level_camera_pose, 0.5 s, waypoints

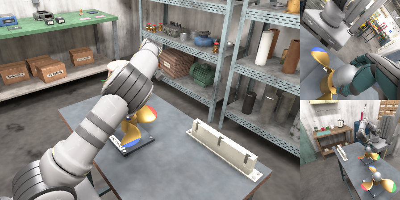R -85 439 647, 0 100 0, -86 0 -52, 50, tips 13 7 105, 18 69 105, 3 70 105. Base. Camera 589, 0 53 85, 100 1 0
R479610412500600500414500448050t500500500i500500500m500500500 B500500500

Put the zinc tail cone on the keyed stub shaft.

R479612412498600501415499448035t502534493i499477495m500488498 B500499500
